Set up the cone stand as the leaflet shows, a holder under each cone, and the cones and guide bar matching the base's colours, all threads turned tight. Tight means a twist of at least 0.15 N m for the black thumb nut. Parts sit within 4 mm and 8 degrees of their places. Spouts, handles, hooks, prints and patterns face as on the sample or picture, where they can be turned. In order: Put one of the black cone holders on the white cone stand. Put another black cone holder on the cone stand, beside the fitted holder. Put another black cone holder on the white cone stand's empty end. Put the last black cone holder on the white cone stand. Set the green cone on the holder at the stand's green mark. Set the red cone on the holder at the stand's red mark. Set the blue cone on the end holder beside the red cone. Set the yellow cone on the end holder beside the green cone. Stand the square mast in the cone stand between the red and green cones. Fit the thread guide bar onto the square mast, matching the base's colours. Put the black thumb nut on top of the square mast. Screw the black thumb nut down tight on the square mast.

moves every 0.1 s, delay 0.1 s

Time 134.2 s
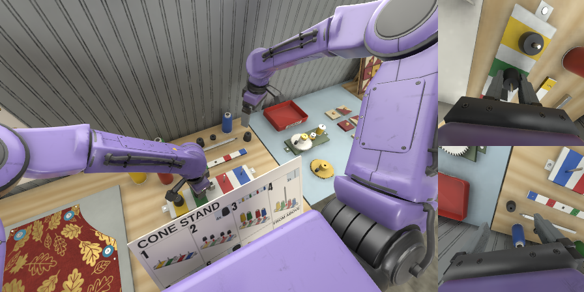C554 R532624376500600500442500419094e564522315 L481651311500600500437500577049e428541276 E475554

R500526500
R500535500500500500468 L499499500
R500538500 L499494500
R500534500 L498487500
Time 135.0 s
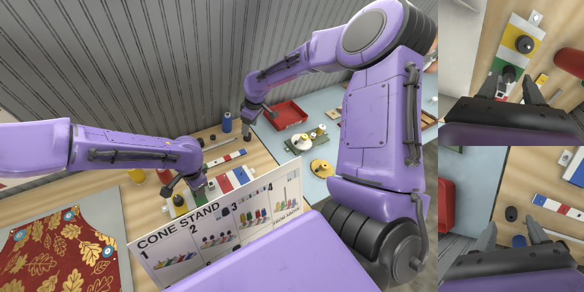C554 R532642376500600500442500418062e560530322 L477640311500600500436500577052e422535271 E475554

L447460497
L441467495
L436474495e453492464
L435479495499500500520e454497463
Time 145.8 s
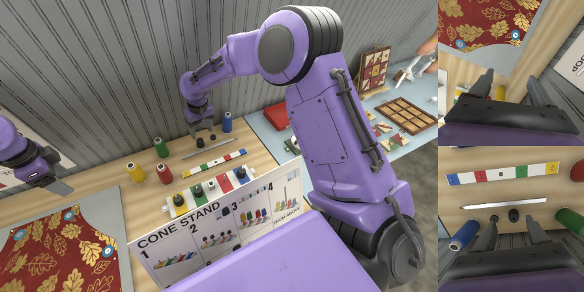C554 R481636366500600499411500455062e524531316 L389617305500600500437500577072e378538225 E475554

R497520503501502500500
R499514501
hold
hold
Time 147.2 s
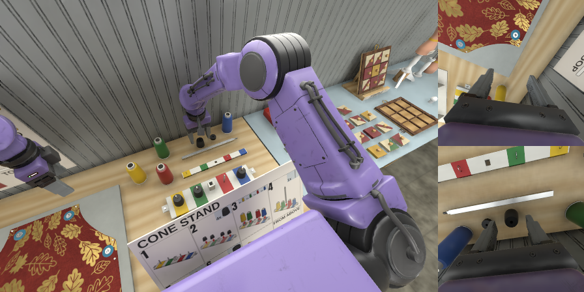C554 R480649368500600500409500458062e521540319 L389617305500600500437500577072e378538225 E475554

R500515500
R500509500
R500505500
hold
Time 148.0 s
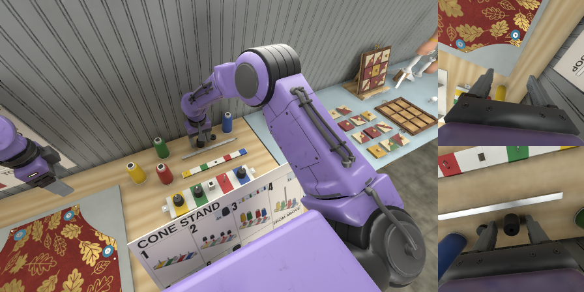C554 R480654368500600500409500458047e520543320 L389617305500600500437500577072e378538225 E475554

R500500500500500500460
R500500500500500500490
R500500500500500500490
R500500500500500500490
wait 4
R500494500
R500487499
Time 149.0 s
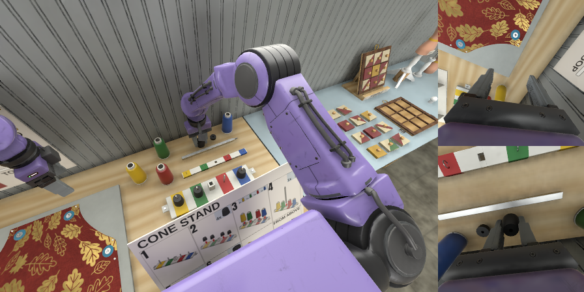C554 R480654368500600500409500458033e520543320 L389617305500600500437500577072e378538225 E475554

R501474497500499500500
R504464493500496500500
R508454486500491500500
R512451478499486500500
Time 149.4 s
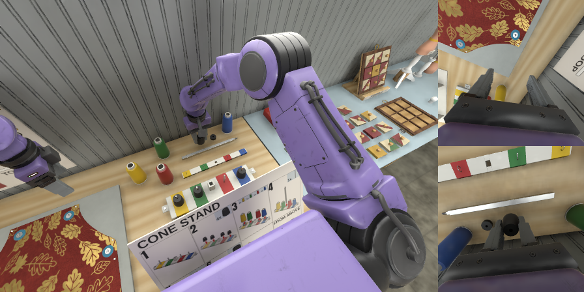C554 R481643366500600501411500455033e523534317 L389617305500600500437500577072e378538225 E475554

R516455471499481500500
R518462467499479500500
R519470465500477500500
R519476465500477499500e530472483
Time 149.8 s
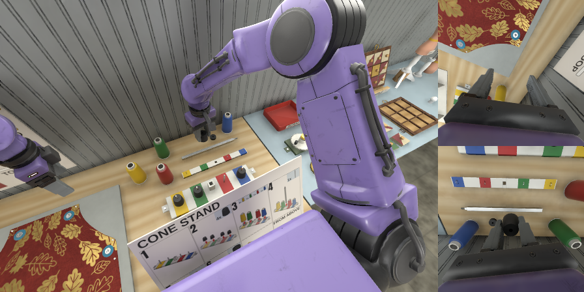C554 R486630356499600501423500436033e531520310 L389617305500600500437500577072e378538226 E475554

R519481464499477499500e530477484
R520484465499477499500e529480485
R520487465499477500500
R520489465499477500500
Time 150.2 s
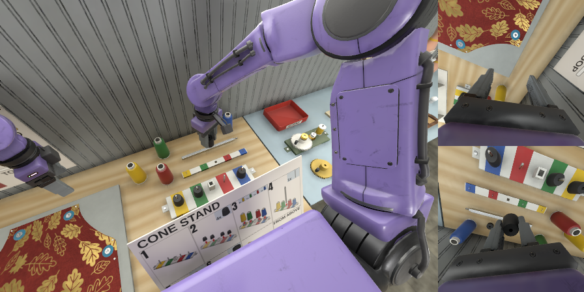C554 R492623344500600500444500417033e541513304 L389617305500600500437500577072e378538225 E475554

R519492464500477500500
R519494465500477500500
R519498465500477499500
R519503466499478499500
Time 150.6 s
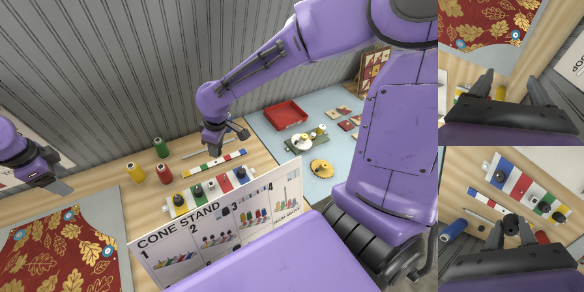C554 R498621333499600501464500407033e548509300 L389617305500600500437500577072e378538225 E475554

R517514469499480499500
R514523473499483500500
R509529482500488500500
R505528490
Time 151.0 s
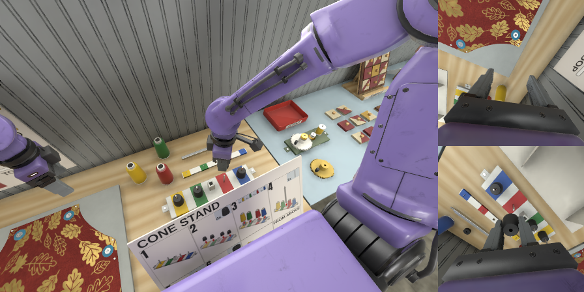C554 R504627322500600500488500401033e552508299 L389617305500600500437500577072e377538225 E475554

R502524497 L500500500
R501518499
R500511500
hold
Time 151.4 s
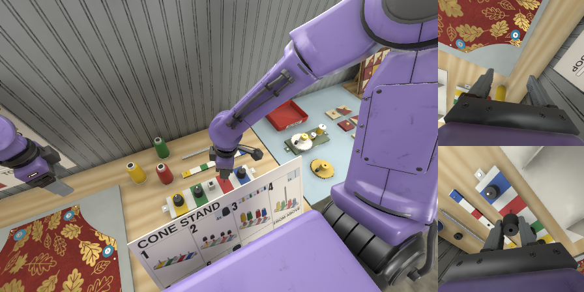C554 R504634321500600500490500400033e547510301 L389617305500600500437500577072e378538225 E475554

R500501500
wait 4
R500504500
R500509500
R500514500
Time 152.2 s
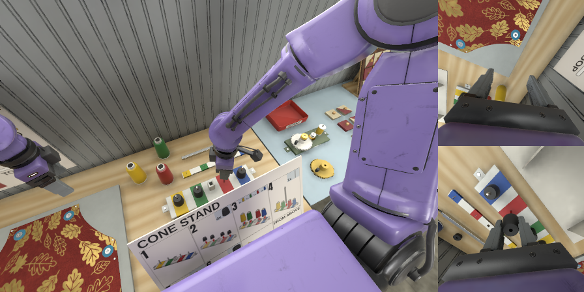C554 R504635322500600500490500400033e546510302 L389617305500600500437500577072e378538225 E475554

R500518500
R500523499
R500528499
R500527500
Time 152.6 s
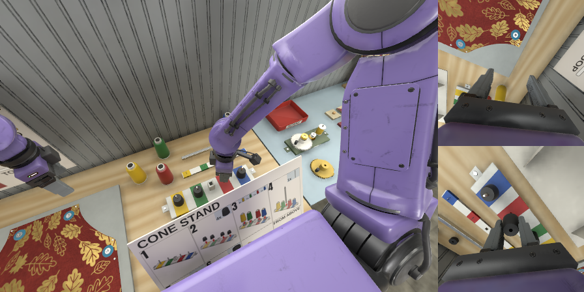C554 R504642321500600500490500400033e539514305 L389617305500600500437500577072e378538225 E475554

R500524500
R500518500
R500514500
R500508500
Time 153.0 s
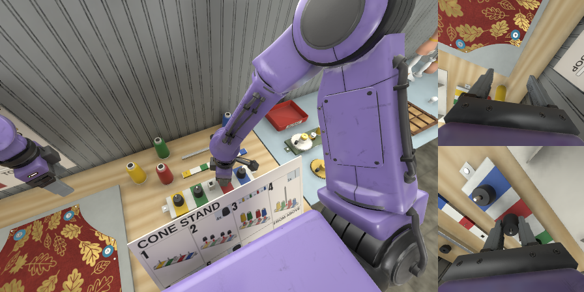C554 R504650321500600500490500400033e533518308 L389617305500600500437500577072e378538225 E475554

hold
hold
hold
R500500500500500500519
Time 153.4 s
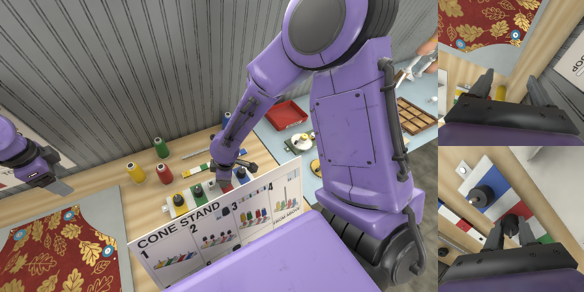C554 R504651321500600500490500400033e532518308 L389617305500600500437500577072e378538225 E475554

hold
hold
hold
R501497500
R500491500
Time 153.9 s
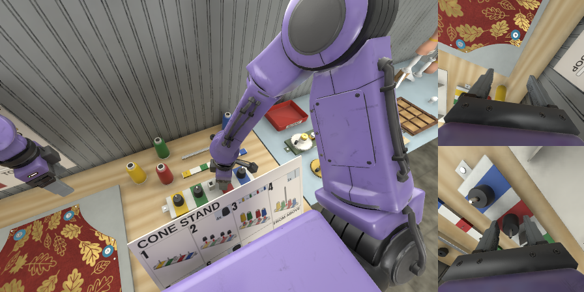C554 R504651321500600500490500400052e533518308 L389617305500600500437500577072e378538225 E475554

R496480502500501501500
R489469505500502501500e527487494
R477461512500505503500e528487494
R464459519500508504500e520492496
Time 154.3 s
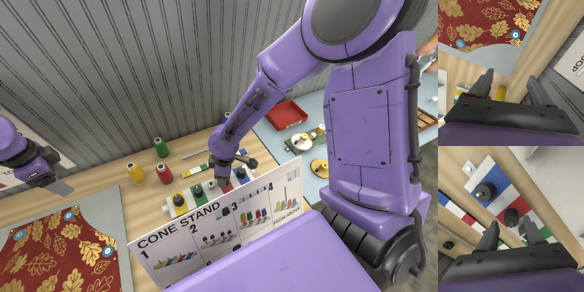C554 R501642323499600501488500401052e540514306 L389617305500600500437500577072e378538225 E475554

R453462525501511505500e507497498
R445467528501513506500e495502501
R441472530501514507520
R440476531502514507500
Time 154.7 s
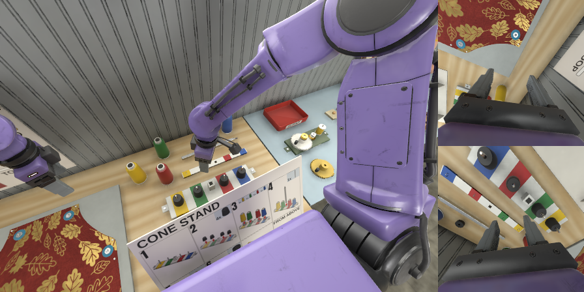C554 R487631331494600502476500403055e541514305 L389617305500600500437500577072e378538225 E475554

R440478532502514507500
R439479531503514507500
R439480532503514507500
R439481532504514507500
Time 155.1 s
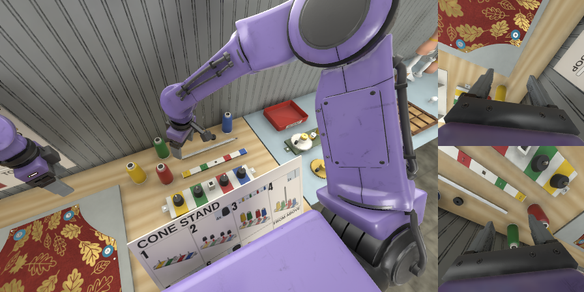C554 R463623343486599507458500409072e530518307 L389617305500600500437500577072e378538225 E475554

R441485531504514507500
R445491529504513507500
R456500524503511506500
R471511517502507504500
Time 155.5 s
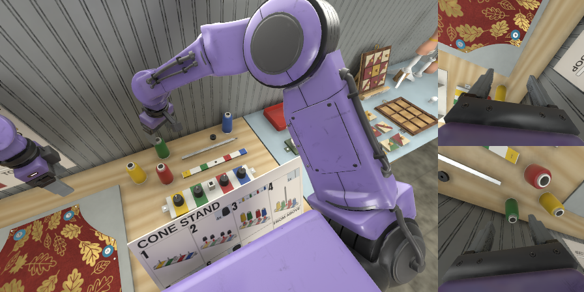C554 R445619353480597513445500417072e519525307 L389617305500600500437500577072e378538225 E475554

R485518509502504502500
R495520504
R499515501
hold
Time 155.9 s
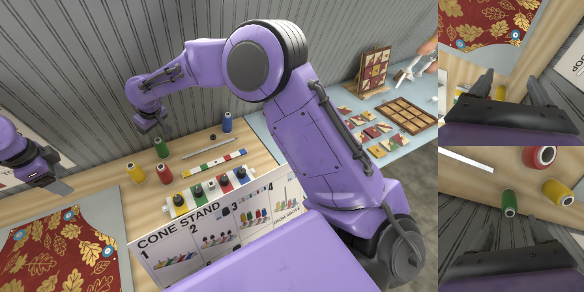C554 R441625355479597515442500419072e514530308 L389617305500600500437500577072e378538225 E475554

R501504500
hold
hold
R500500500
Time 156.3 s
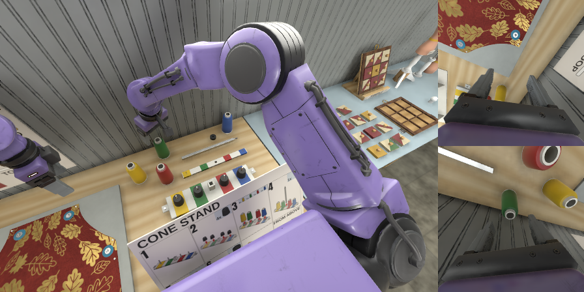C554 R441626355479597515442500419072e514530308 L389617305500600500437500577072e378538225 E475554

R500503500
R500508500
R500517501
R500527501
R500533501
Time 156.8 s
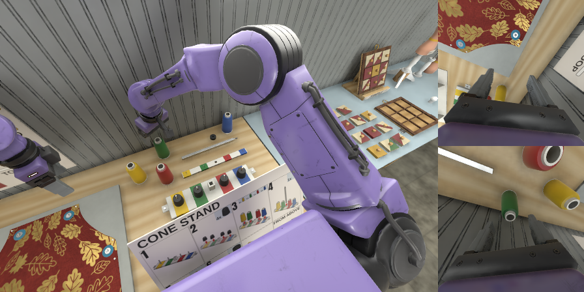C554 R441629356479597515442500419072e513533309 L389617305500600500437500577072e378538225 E475554

R500534500
R500529500
R500522500
R500514499
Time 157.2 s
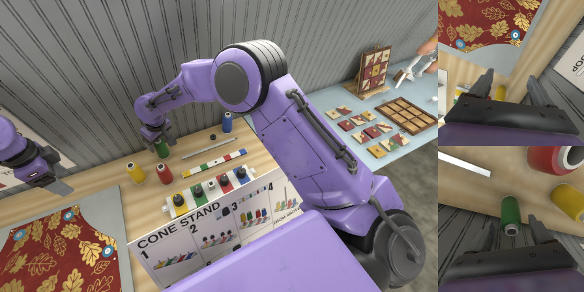C554 R441640356479597515442500419072e510539311 L389617305500600500437500577072e378538225 E475554

hold
hold
hold
R501500500500500500460
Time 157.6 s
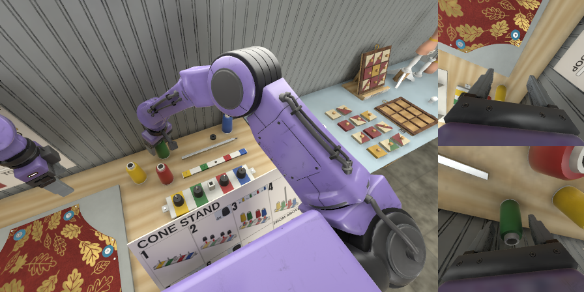C554 R441643355479597515442500419072e509540311 L389617305500600500437500577072e378538225 E475554

R500500500500500500460
R500500500500500500460
R500500500500500500490
R500500500500500500490
R500500500500500500490
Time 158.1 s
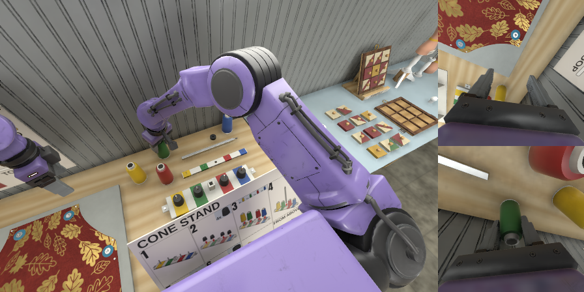C554 R441643355479597515442500419043e509540311 L389617305500600500437500577072e378538225 E475554

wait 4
R500494500
R501486500
R504472497500498500500
R508461492500494500500
R515454482500488500500e531464497
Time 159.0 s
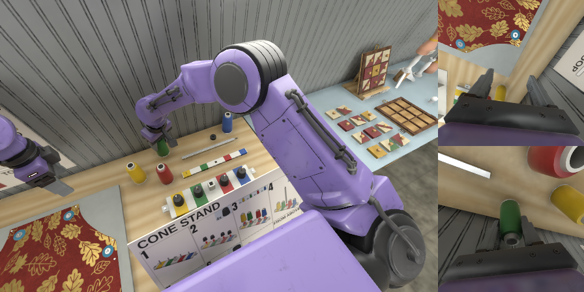C554 R442636354479597515444500417043e512534310 L389617305500600500437500577072e378538225 E475554

R523454474499482500500e540461497
R528461467499478500500e544464498
R531469465499476500500
R531478463500476500500
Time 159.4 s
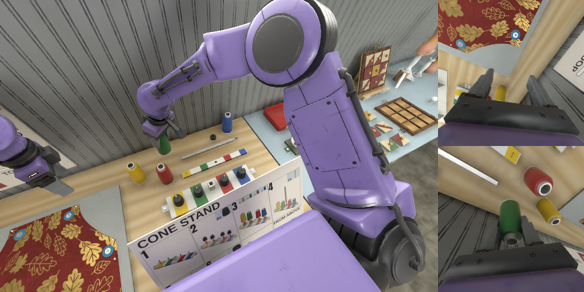C554 R450622345476597510464500407043e526522308 L389617305500600500437500577072e378538225 E475554

R531483463500476500500
R532487463499476499500
R532489463499475499500
R533491464499475499500
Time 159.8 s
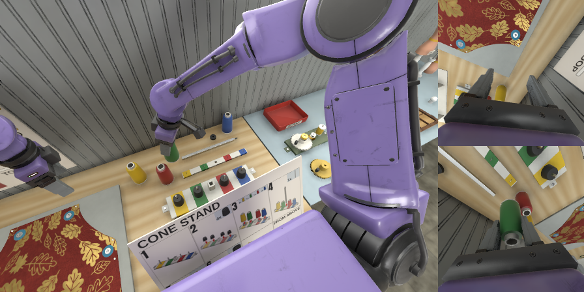C554 R461617333474597503491500400043e540516308 L389617305500600500437500577072e378538225 E475554

R532493463500475500500
R532495463500476500500
R532497463500476500500
R532502464499476499500
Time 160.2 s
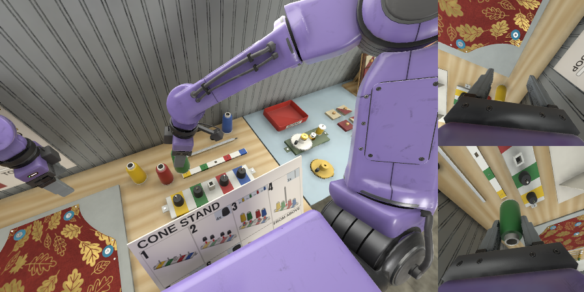C554 R471615320474597496519501402043e552513307 L389617305500600500437500577072e378538225 E475554

R530507467499477499500
R523515475499483499500e518508508
R515520484500489500500
R507521493
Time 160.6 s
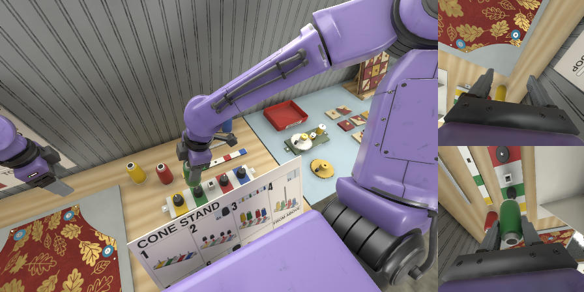C554 R479618311476597490540500408043e559515309 L389617305500600500437500577072e377538225 E475554

R502518497
R500511499
hold
hold
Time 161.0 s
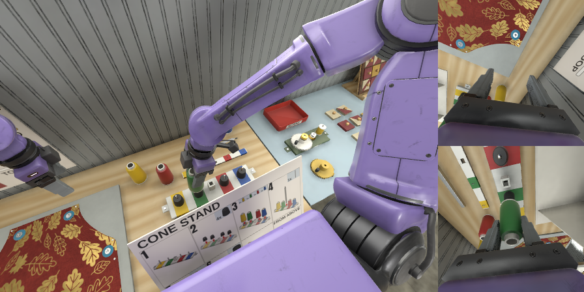C554 R480623310476597490541500409043e558516310 L389617305500600500437500577072e378538225 E475554

hold
R500504500
R500509500
R500514500
R500518500
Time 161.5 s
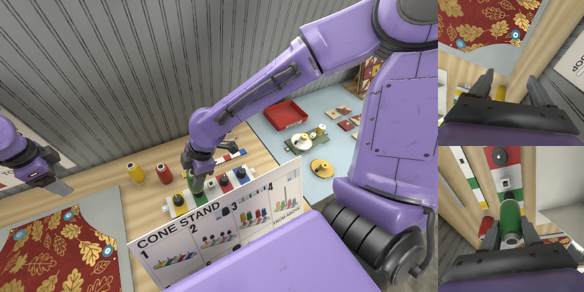C554 R480625310476597490541500409043e556517311 L389617305500600500437500577072e378538225 E475554

R500523500
R500528500
R500527500
R500524500
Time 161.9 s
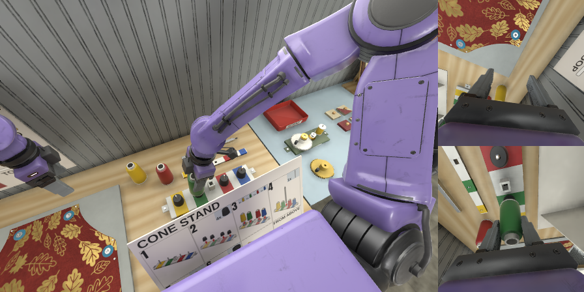C554 R480633310476597489541500409043e550519313 L389617305500600500437500577072e378538225 E475554

R500518500
R501513500500500500500
R501508500
hold
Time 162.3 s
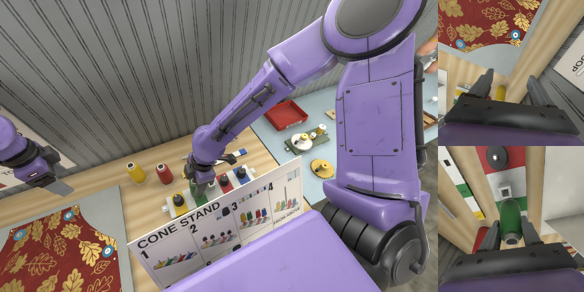C554 R480639310476597489541500409043e546521315 L389617305500600500437500577072e378538225 E475554

hold
hold
R500500500500500500516
hold
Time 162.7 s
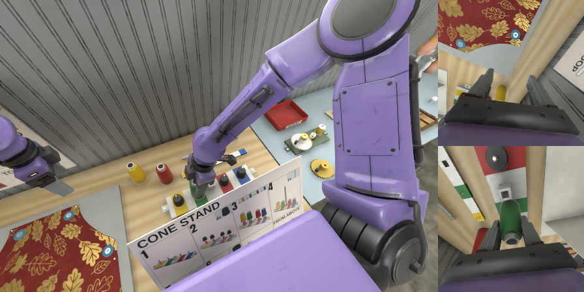C554 R480640310476597489541500409058e546521315 L389617305500600500437500577072e378538225 E475554

hold
R500500499
R500497499
R500493499
R499483501
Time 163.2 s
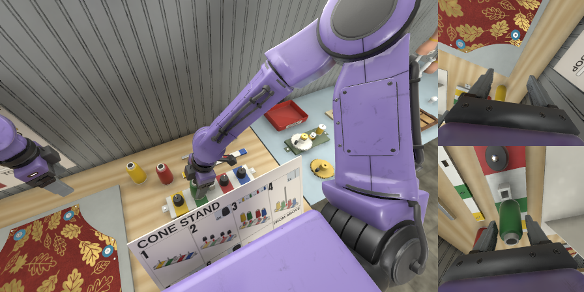C554 R480639310476597489541500409059e546521314 L389617305500600500437500577072e378538225 E475554

R497471502500500499500
R491460505501500498500
R482453509502500496500
R471455514503500493500
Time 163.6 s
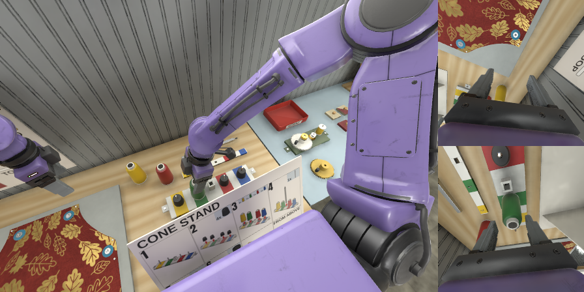C554 R477628312478597491541500409059e551517311 L389617305500600500437500577072e377538225 E475554

R460462520504500491500
R453473524504500489500
R448484526505500489500
R449496525505500489513
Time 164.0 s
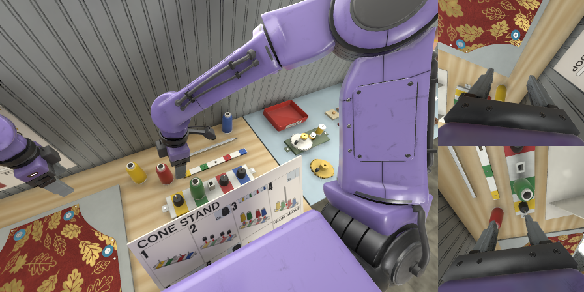C554 R463617319490599495541500409059e539517309 L389617305500600500437500577072e378538225 E475554

R454507522505500490500
R466516516504500493500
R480521510e471521504
R492522505
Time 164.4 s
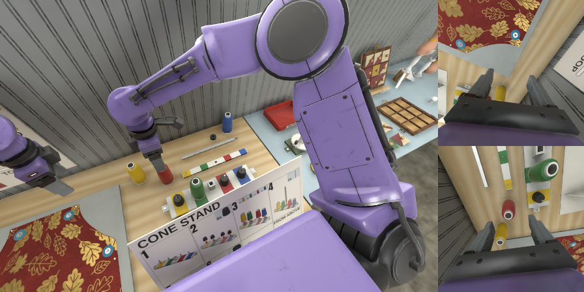C554 R450620325500600499542499409072e522524309 L389617305500600500437500577072e378538225 E475554

R499520502501500500500
R501514501
R500508500
hold
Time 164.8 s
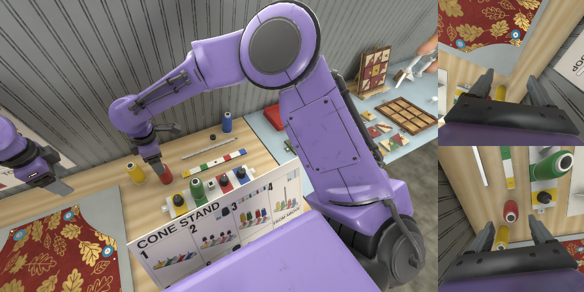C554 R450626326500600500542500409072e519527310 L389617305500600500437500577072e378538225 E475554

hold
hold
R501505501
R500512501
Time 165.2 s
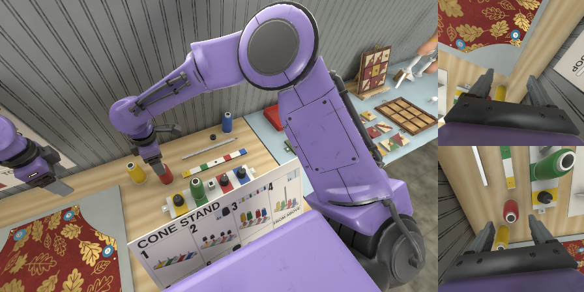C554 R450626326500600500542500409072e519527310 L389617305500600500437500577072e378538225 E475554

R500523500
R499531500
R500534500
R500532500
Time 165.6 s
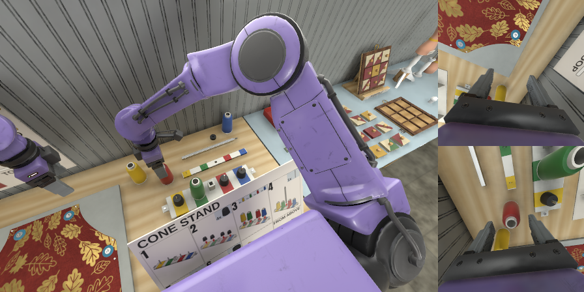C554 R449635326500600500541500409072e516532311 L389617305500600500437500577072e378538225 E475554

R500525500
R500519500
R500510500
hold
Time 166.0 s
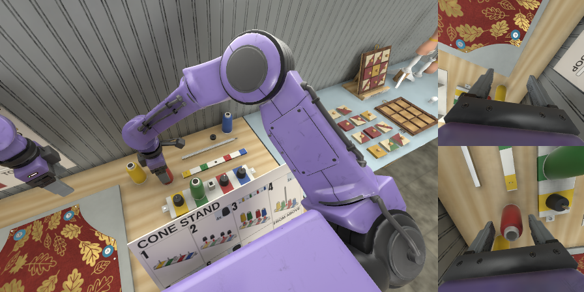C554 R449643326500600500542500409072e514536312 L389617305500600500437500577072e378538225 E475554

R500501500
hold
R501500500500500500460
R500500500500500500460
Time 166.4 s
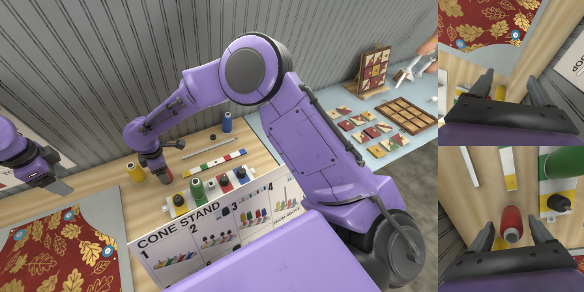C554 R449643326500600500542500409052e514536312 L389617305500600500437500577072e378538225 E475554

R500500500500500500460
R500500500500500500490
R500500500500500500490
R500500500500500500490
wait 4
R500494500
R501487500
R503474500
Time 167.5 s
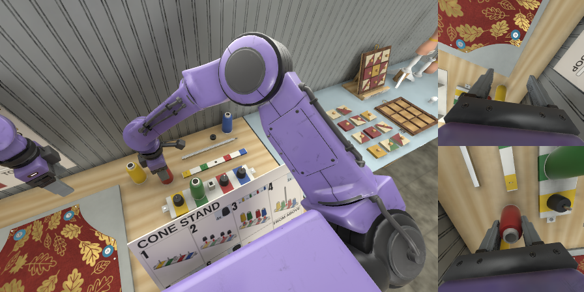C554 R449643326500600500542500409044e514536312 L389617305500600500437500577072e378538225 E475554

R508463499
R517453498
R528449497e538467495
R540452496
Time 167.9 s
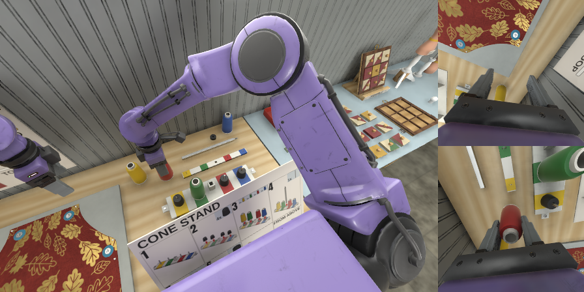C554 R453630326500600501542501409044e522525310 L389617305500600500437500577072e378538225 E475554

R549458496
R555465496
R559471495
R562478495
